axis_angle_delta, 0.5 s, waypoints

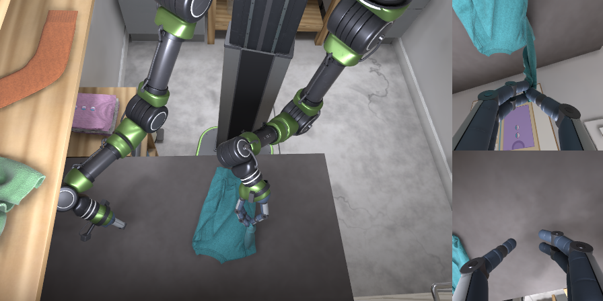R 583 -380 120, 2 11 -99, -15 -98 -11, 36, tips 0 -27 146, 12 26 147, -12 26 147. L 521 63 262, 58 8 -81, 14 97 20, 0, tips 0 6 143, 12 -6 145, -12 -6 145. Base. Camera 734 -39 1186, -42 -1 -91, -17 98 7

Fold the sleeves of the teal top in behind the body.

right position: 0.0 0.0 0.0; gripper: 3.6; thumb: 0.0 0.0 0.0; index: 0.0 0.0 0.0; middle: 0.0 0.0 0.0
left position: -1.4 -7.4 -4.3; rotation: -0.22 0.70 -0.67 14.1; gripper: 0.0; thumb: 0.0 -0.5 -0.2; index: 0.0 0.5 -0.2; middle: 0.0 0.3 -0.1
